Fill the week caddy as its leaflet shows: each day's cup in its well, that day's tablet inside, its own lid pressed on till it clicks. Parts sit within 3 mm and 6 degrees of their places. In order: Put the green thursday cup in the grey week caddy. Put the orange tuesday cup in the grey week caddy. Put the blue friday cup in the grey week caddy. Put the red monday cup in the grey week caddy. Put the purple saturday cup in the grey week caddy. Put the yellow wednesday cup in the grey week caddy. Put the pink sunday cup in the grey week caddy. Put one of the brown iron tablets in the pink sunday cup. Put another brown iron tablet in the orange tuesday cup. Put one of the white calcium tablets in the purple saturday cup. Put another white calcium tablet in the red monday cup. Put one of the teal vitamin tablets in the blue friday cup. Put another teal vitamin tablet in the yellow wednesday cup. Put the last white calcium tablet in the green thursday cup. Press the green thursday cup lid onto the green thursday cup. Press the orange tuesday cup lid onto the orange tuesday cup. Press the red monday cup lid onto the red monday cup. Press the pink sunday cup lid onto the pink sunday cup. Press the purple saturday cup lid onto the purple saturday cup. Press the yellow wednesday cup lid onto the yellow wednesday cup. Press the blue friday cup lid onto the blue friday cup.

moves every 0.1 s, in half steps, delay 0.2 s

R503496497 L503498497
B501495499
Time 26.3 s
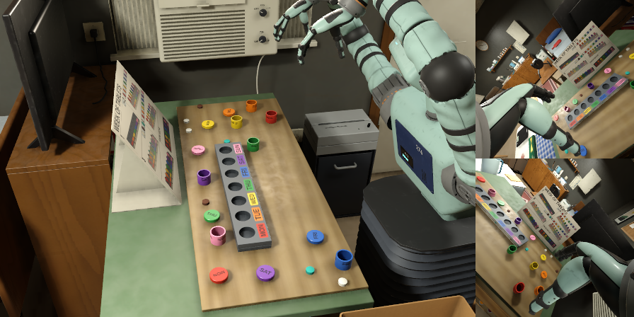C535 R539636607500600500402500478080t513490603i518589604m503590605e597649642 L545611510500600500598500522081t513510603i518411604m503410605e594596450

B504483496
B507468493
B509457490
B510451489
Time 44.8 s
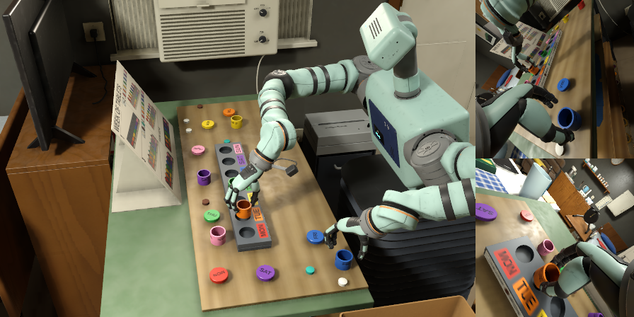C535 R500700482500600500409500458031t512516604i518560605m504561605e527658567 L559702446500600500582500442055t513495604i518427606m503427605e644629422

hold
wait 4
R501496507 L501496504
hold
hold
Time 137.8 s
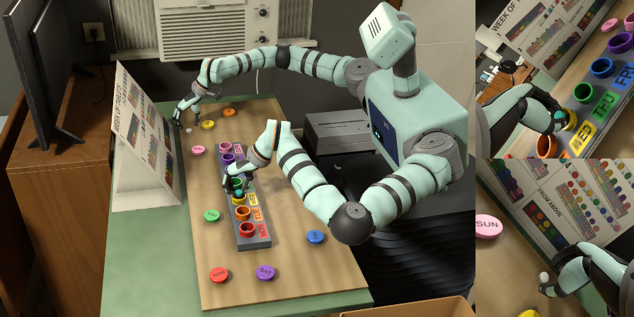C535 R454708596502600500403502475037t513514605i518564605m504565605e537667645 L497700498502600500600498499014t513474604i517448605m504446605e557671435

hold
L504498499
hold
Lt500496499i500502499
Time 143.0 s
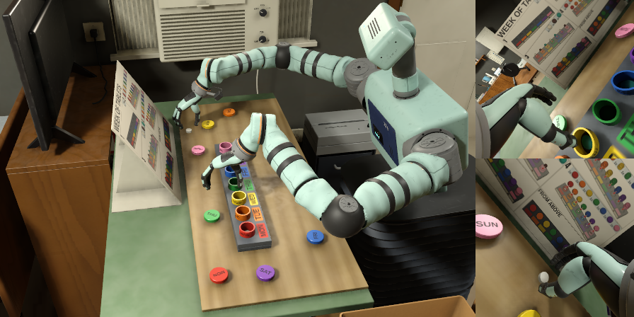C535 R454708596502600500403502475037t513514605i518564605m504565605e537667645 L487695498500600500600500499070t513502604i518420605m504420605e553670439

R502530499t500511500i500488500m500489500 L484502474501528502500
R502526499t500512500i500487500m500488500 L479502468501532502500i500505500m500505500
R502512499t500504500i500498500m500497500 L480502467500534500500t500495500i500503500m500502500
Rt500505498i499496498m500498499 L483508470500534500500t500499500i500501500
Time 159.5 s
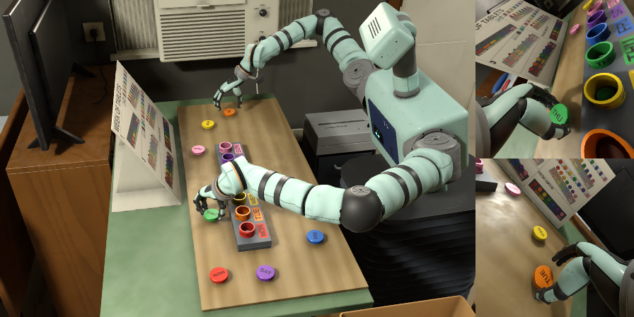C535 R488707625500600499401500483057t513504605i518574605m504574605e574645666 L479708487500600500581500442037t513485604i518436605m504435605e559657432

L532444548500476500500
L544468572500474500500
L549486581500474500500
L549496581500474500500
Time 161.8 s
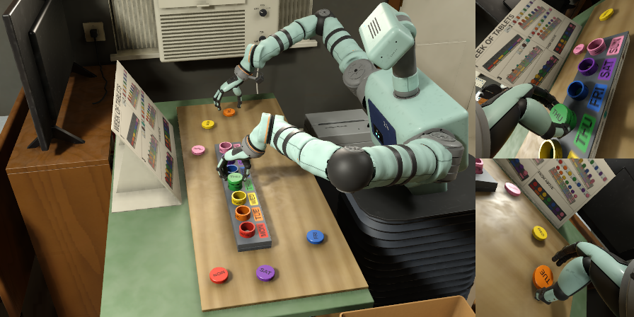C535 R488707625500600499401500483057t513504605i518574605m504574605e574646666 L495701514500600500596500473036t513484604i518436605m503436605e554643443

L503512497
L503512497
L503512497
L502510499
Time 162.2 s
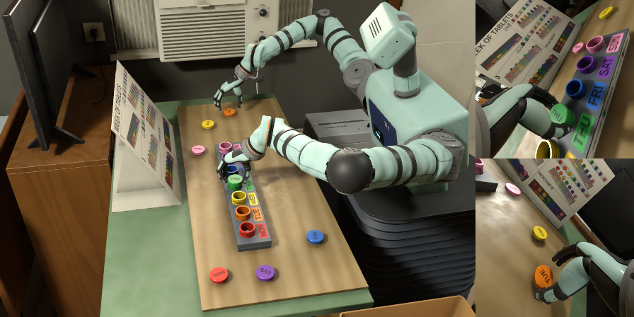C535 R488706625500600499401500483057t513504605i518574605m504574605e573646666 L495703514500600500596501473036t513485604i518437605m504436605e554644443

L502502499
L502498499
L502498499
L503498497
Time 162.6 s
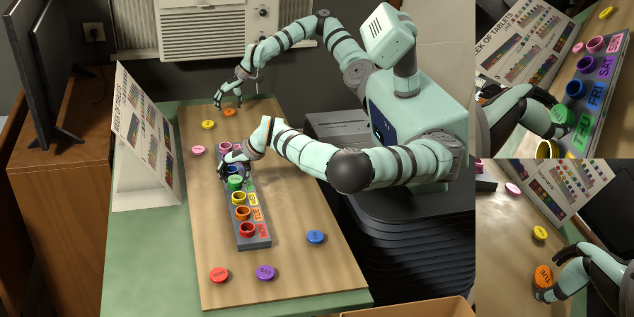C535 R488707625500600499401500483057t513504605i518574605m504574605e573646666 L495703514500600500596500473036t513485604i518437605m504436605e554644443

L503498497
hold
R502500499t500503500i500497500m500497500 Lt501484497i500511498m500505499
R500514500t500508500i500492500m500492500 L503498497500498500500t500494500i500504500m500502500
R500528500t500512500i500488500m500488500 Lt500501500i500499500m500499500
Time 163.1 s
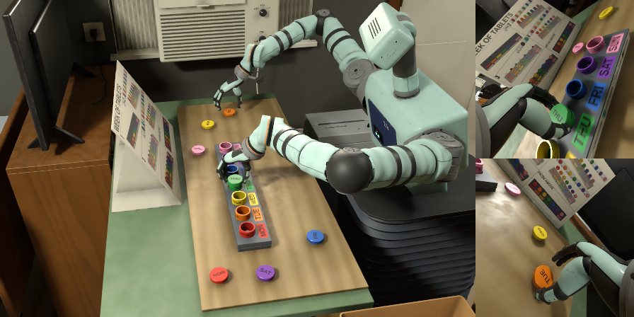C535 R488707625500600499401500483057t513504605i518574605m504574605e573646666 L495702514500600500596500473036t513485604i518437605m504436605e554644443

R500524497t500507500i500492500m500492500 Lt500501500m500499500
R500512497t500504500i500498500m500499500 Lt500502500i500498500m500498500
Rt500507499i500496499m500500499 L502498499t500502500i500498500m500498500
Rt501511498i500495499m500498499 L502496499t500506500i500494500m500494500
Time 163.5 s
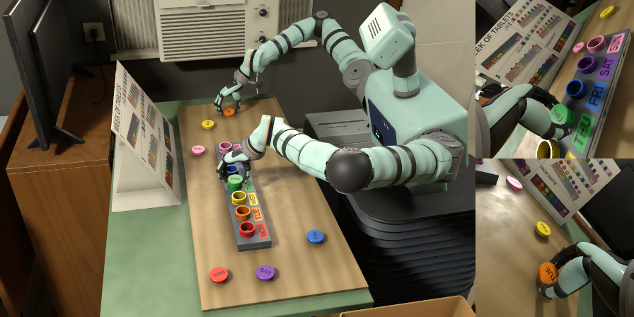C535 R488712625500600499401500483039t513513605i518565605m504564605e572647666 L495702514500600500597500474039t513487605i518435605m504434605e554644443

L502484499t500509500i500491500m500491500
Rt501510498i499492499m500495499 L503470495500498500500m500493500
L501462470500494500500t500504500
L496460441500492500500
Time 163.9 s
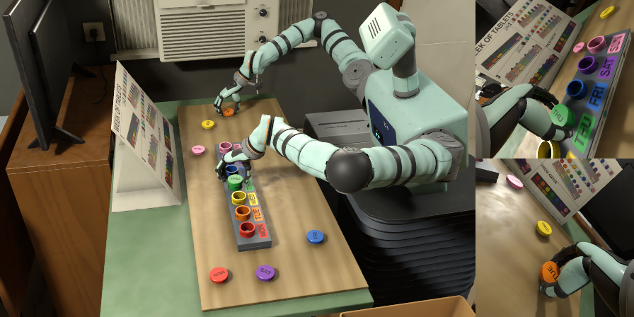C535 R487712625500600499401500483037t513515604i518565605m503565605e572648666 L494701514500600500597500474050t513492605i518429606m504429605e554643443

L492474415500490500500
R503490497 L490488400500488500500e539500452
R503466495 L490496394500488500500
R504438492500498500500 L490496394500488500500
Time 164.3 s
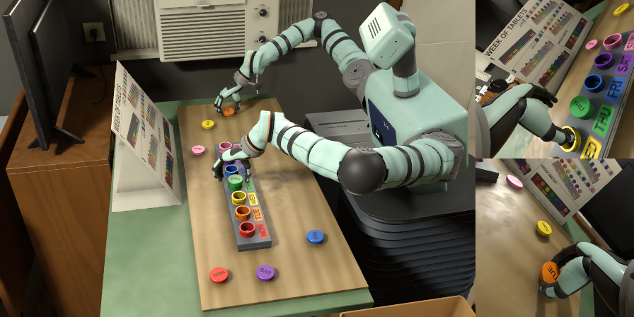C535 R487712625500600499401500483037t513515604i518564605m503564605e572648666 L493695502500600500598500479058t513496605i518425606m504425605e560640437

R505422472502496499500 L490498394498488501500
R505420446503494500500 L490498394498488501500
R507444421500494500500 L489498392500488500500
R509474401500494500500 L490498394500488500500
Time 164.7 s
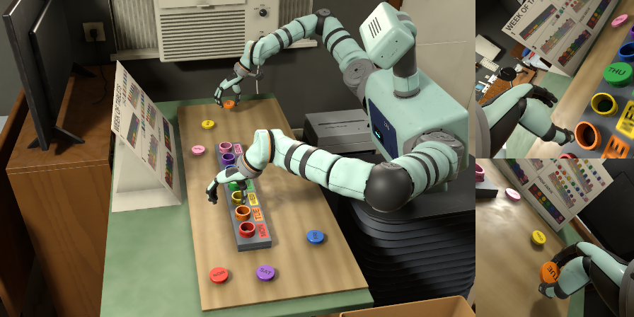C535 R488701622500600499402500482037t513514604i518564605m503564605e573645666 L491694479500600500599500488058t513496605i518425606m504425605e570642426

R508490394500494500500e431530477 L488498395500488500500
R510496393 L490502397497488500500e520508486
R512496392500496500500 L492518403498488501500e512510490
R513498393498494501500 L492536415500488500500
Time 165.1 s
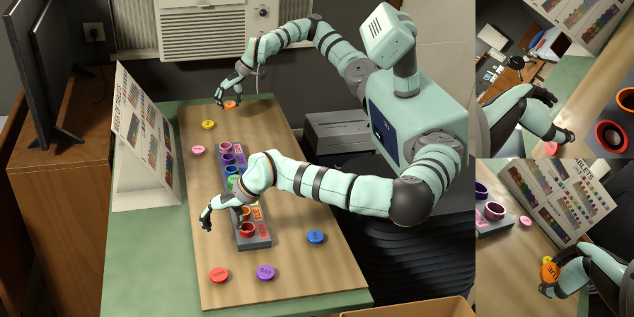C535 R489694602500600500403500478037t513514604i518564605m503564605e562650663 L488694455500600501600500498058t513496605i518425606m504425605e577644420

R511498395498494501500 L497548446500490500500
R510496393500494500500 L499548477498492501500
R510496393500494500500 L501528494
R511498395498494501500t500511499i500493499 L503506500
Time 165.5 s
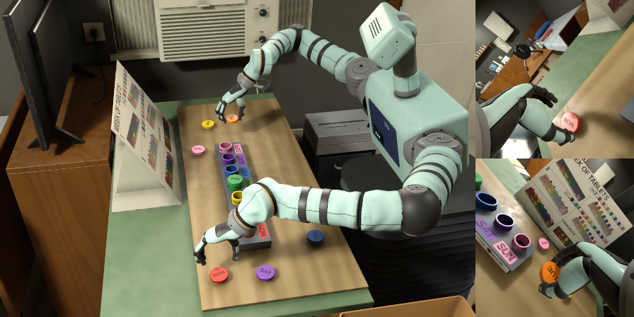C535 R492694575500600500404500474037t513514604i518564605m503564605e541656648 L486704437500600501600500507058t513496605i518425606m504425605e580649417

R513498396498494501500
R511496395498494501500
R511496395498494501500
R510498396500494500500
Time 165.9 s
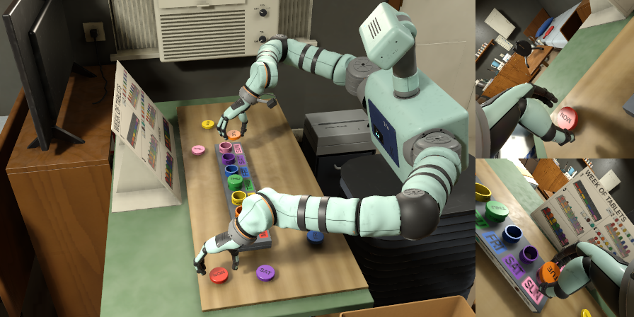C535 R493694554500600500405500470037t513515604i518564605m503564605e531657635 L486706436500600500600500508058t513496605i518425606m504425605e580649417

R510498396500494500500
R511496395
R513496396497496500500 L501496502
R511496397497494500500
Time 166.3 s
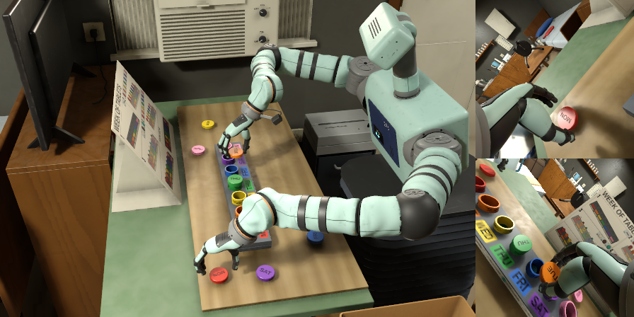C535 R496694527500600501406501466037t513515605i518564605m503564605e521657607 L486706436500600500600500508058t513496605i518425606m504425605e580649417

R508498397497494503500
R508498397497494503500
R511498397498494501500
R510500403498494501500
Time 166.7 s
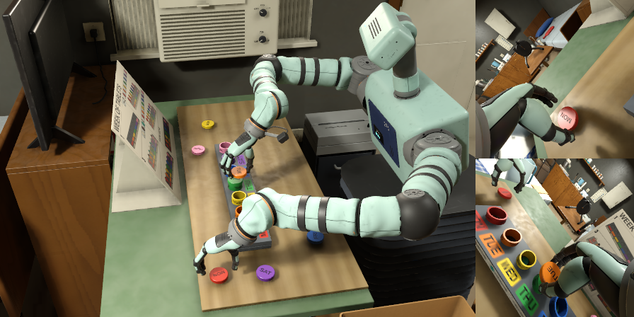C535 R497694507500600501407501463037t513515605i518564605m503564605e521656590 L486706436500600500600500508058t513496605i518425606m504425605e580649417

R507510424
R505518449496496501500
R501516476
R499510496
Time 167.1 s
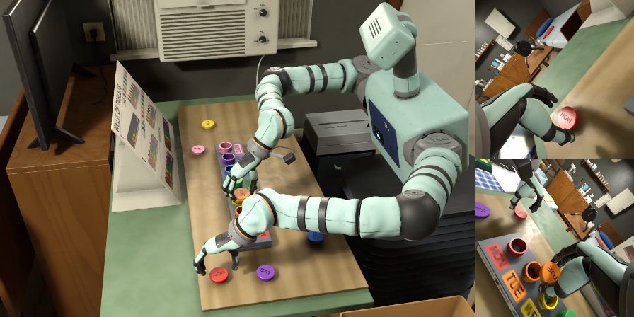C535 R499695485500600501409501459037t513515605i518564605m503564605e526658570 L486706436500600500600500508058t513496605i518425606m504425605e580649417

R501506504 L503496503
hold
R501500502
R501500502
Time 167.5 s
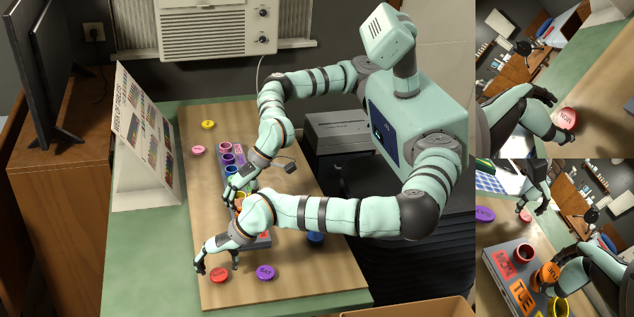C535 R500698482500600500409500458037t513515605i518564605m503564605e527660567 L486706436500600500600500508058t513496605i518425606m504425605e580649417

hold
hold
hold
hold
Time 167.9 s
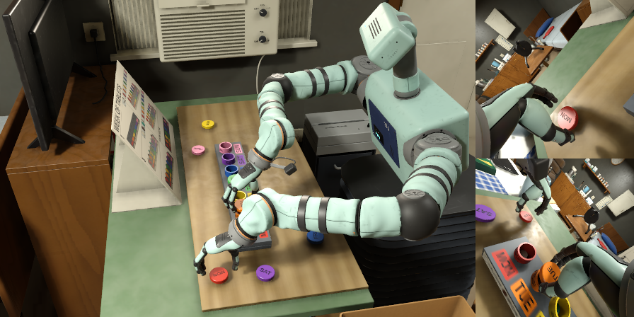C535 R499699482500600499409500458037t513515605i518564605m503564605e526660567 L486706436500600500600500508058t513496605i518425606m504425605e580649417

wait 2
R501496504
R502496506 L502496506
R502498506
hold
R503496503
hold
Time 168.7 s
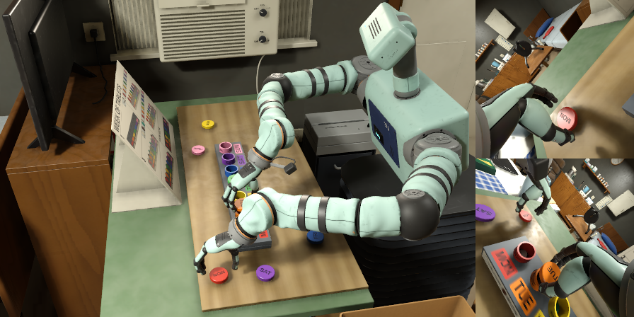C535 R499699482500600499409500458037t513515605i518564605m503564605e526661568 L486706436500600500600500508058t513496605i518425606m504425605e580649417

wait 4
R504500505501500494500t501517496i499489498m501495499
R504506505500500490500t501520495i499487497m501494499
R503510503t502521495i499486497m500492499
R503512503
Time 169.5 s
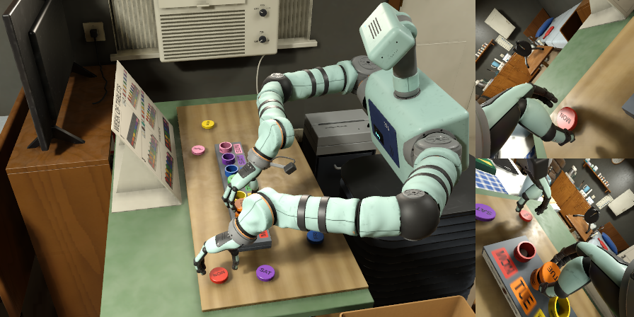C535 R500699482502600500409501458036t513515605i518564605m503564605e526661568 L486706436500600500600500508058t513496605i518425606m504425605e580649417

R503512503499502498500
R503510503
R503508503
R503510503
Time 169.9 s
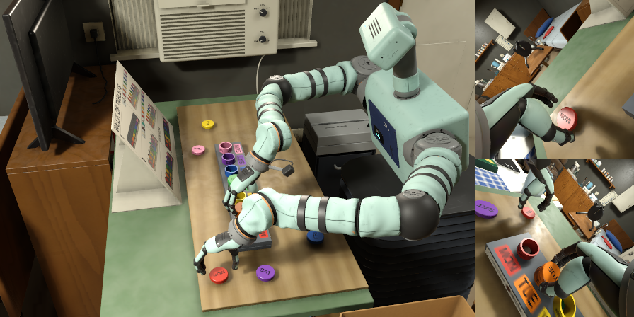C535 R500702482505600499409504459036t513515604i518564605m503564605e526663568 L486706436500600500600500508058t513496605i518425606m504425605e580649417

hold
R503506503
R503498503
R501488502
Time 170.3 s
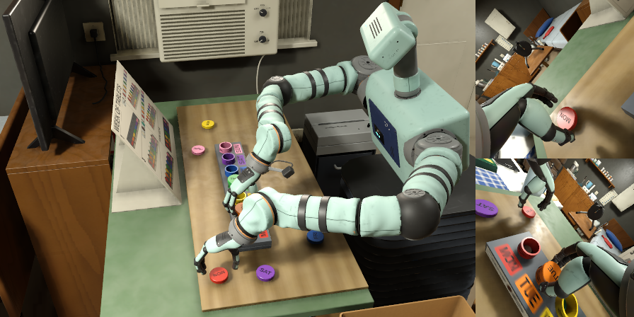C535 R500703482505600499409504459035t513516604i518564605m503563605e526663568 L486706436500600500600500508058t513496605i518425606m504425605e580649417

R503488503
Rt500519495
hold
hold
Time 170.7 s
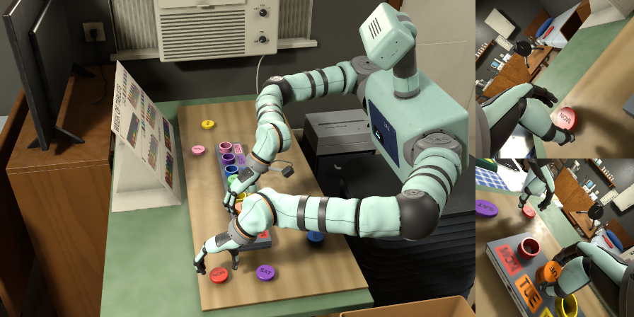C535 R500703482505600499409505459034t513516604i517562605m503563605e526663568 L486706436500600500600500508058t513496605i518425606m504425605e580649417

R501496502500498500500t500509498i500494499m501497499 L500514503t500496500i500505500m500506500
Rt501500500i500500501m500499500 L500530503t500490500i500510500m500511500
Rt501499500i500501500m500501500 L501526502t500489500i500511500m500512500
Rt501499500i500502500m500502500 L503512503t500490500i500510500m500505500
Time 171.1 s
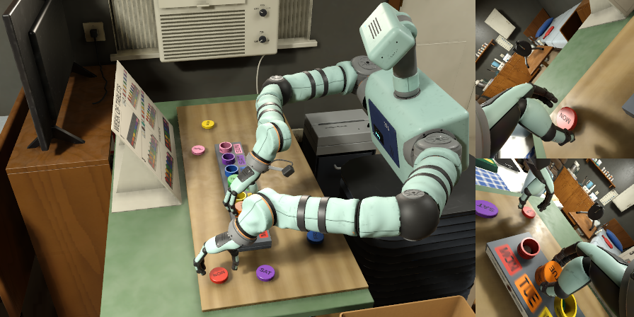C535 R500702482505600499409504458034t512516604i517562605m503563605e526663568 L486708437500600500600500508057t513495605i518426606m504426605e579650417

Rt500499500i500502500m500503500 Lt500497500i500505500m500505500
R503492503t500498500i500503500m500503500 Lt500499499i500502499m500501499
R503482503t500492500i500508500m500508500 Lt501495499i499504499m500503499
R499472508t500491500i500510500m500509500 Lt501489498i499506499m500503499
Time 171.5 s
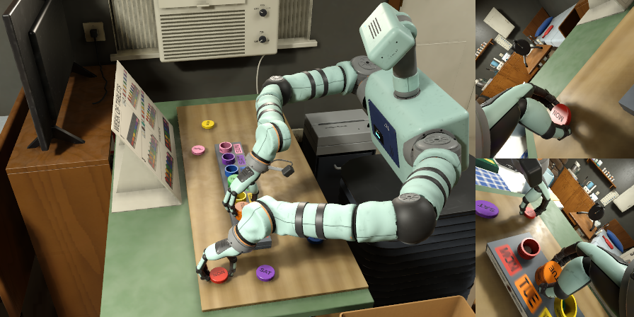C535 R500702482505600499409504458039t513513604i518565605m503566606e526663568 L486712437500600500600500508039t513488605i518436606m504436606e579651417

R490464529i500507500
R481462555500500503500 L501496502t500488498i500507499m500505499
R470472580 Li500508499
R463488596 L503492503
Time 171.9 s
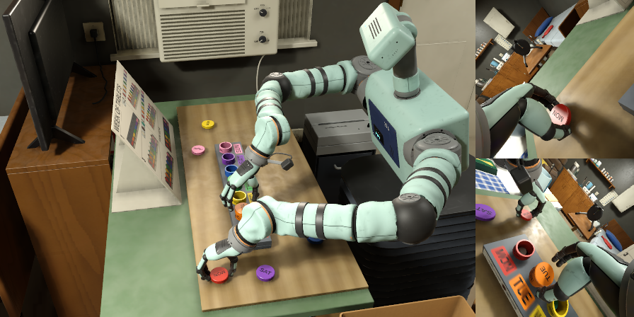C535 R499698485505600499409504458056t513506604i518574605m503574606e525660570 L486712437500600500600500508038t513487604i518437605m503437605e579651417

R461496600 L504466505
R461496600501500502500 L505438509
R461496600 L516422526
R461498600 L527420548
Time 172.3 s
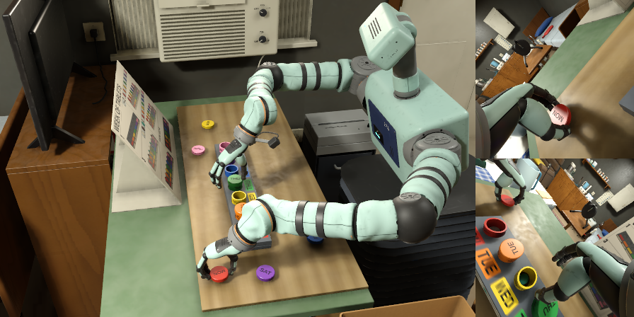C535 R491694504504600498409503458058t513504604i518575605m503575606e521660589 L485709437500600500600500508037t513487604i518437605m503437605e579650417

R461498600 L539444569
R459498601501500502500 L546474587e499476508
R459498601 L549490594
R461498600501502502500 L550500591
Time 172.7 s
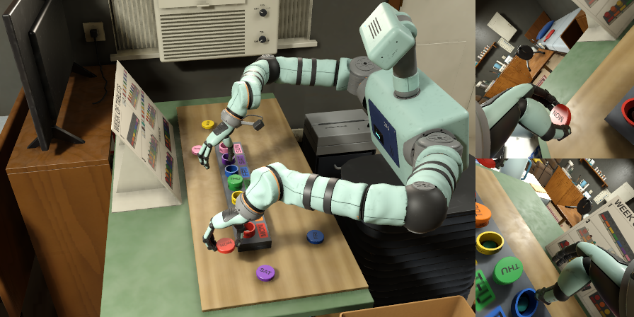C535 R480694528503600499409502458058t513504604i518575605m503575606e522663612 L492694449499600500600501508037t513487604i518437605m503437605e583642418

R461496597501502502500 L542510572
R461500597501500502500 L529518551
R463518590501500502500 L517516527
R469538578 L506512508
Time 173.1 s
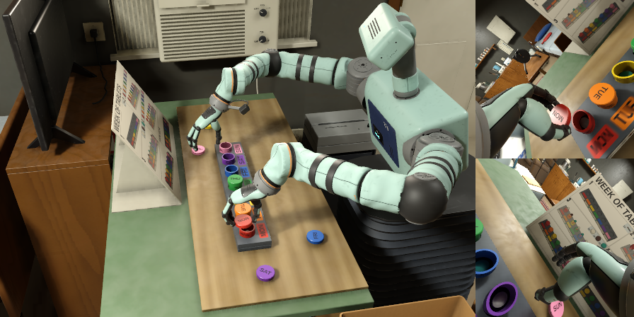C535 R471694550501600499409501458058t513504604i518575605m503575606e527664627 L501695466499600500600501508037t513487604i518437605m503437605e581641419

R482548551501500502500 L501508502
R494550524
R499528508 L502500499
R501506502
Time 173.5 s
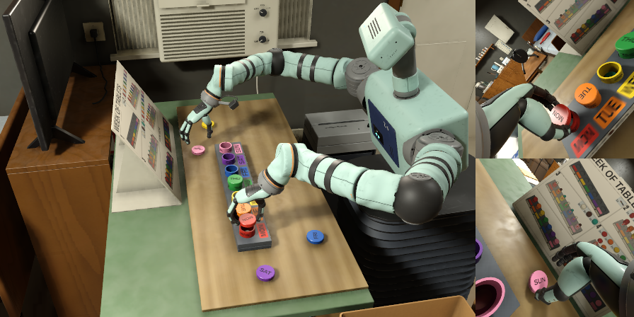C535 R465703565500600500409500458058t513504604i518575605m503575606e530670634 L502698468500600500600500508037t513487604i518437605m503437605e580642419

L503498500
hold
L503498500
hold
hold
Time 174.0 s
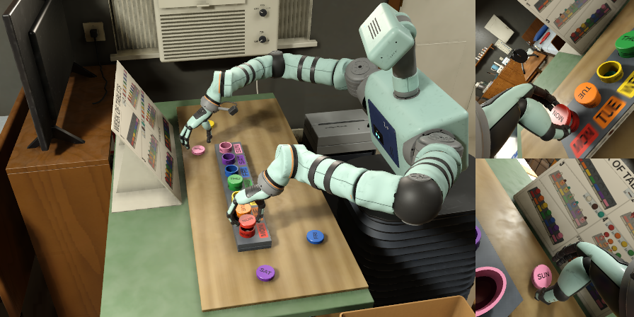C535 R465706565500600500409500458058t513504604i518575605m503575606e530671634 L502699468500600500600500508037t513487604i518437605m503437605e580642419

hold
hold
R503496497
hold
hold
R503498500
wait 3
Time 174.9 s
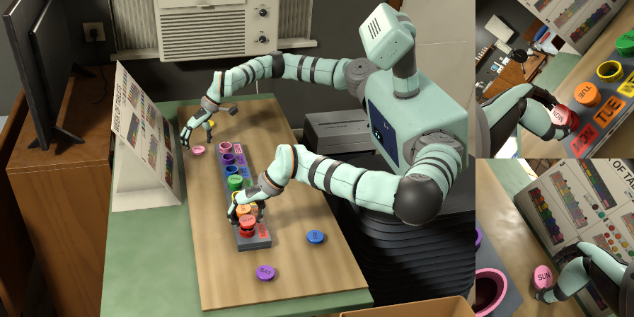C535 R465706565500600500409500458058t513504604i518575605m503575606e530671634 L502699468500600500600500508037t513487604i518437605m503437605e580642419

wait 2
L502502499t502483497i499511498m500506499
L502508499t502480496i499513497m500508498
L503510500t502479496i499514497
L503512500
L503514500
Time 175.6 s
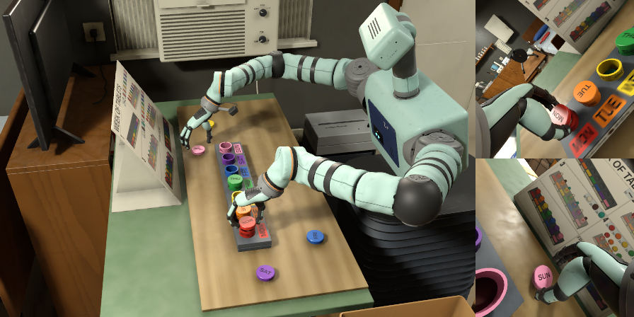C535 R465706565500600500409500458058t513504604i518575605m503575606e530671634 L502700467500600500600500508036t513486604i517438605m503438605e580642419

L503512500
L503510500
L501512502
hold
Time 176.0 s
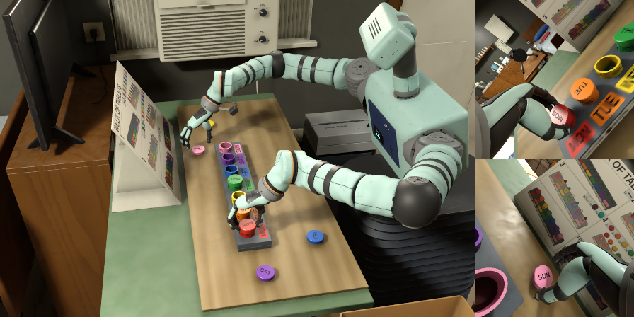C535 R465706565500600500409500458058t513504604i518575605m503575606e530671634 L502702468499600500600501508036t513486604i517438605m503438605e580644419

L502508499
L502502499
L503496500
hold
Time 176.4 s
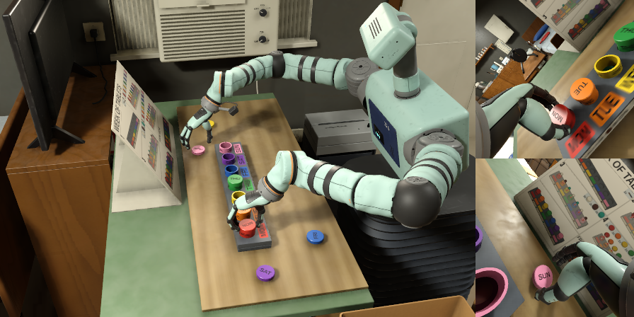C535 R465706565500600500409500458058t513504604i518575605m503575606e530671634 L502703468499600500600501508036t513486604i517438605m503438605e579644419

L503498500
hold
hold
R500516500t500504500i500498500m501497500 L503498500500498500500t501484497i500510498m501506499
R499532498t500510500i500492500m501492500 Lt500494500i500503500m500502500
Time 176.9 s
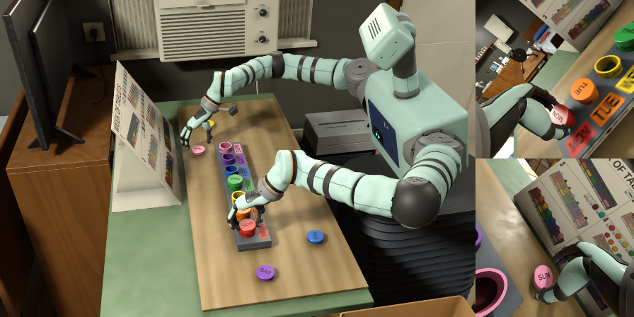C535 R465706565500600500409500458058t513504604i518575605m503575606e530671634 L502702468500600500600500508036t513486604i517438605m503438605e579643419

R502526499t500513500i500488500m500488500 L501498502500498500500t500501500i500499500m500499500
R502512499i500489500m500489500 Lt500501500i500499500
Rt500503500i500499500m500499500 Lt500501500i500498500m500498500
Rt500507499i500498499m500500499 L503496500t500502500i500498500m500498500
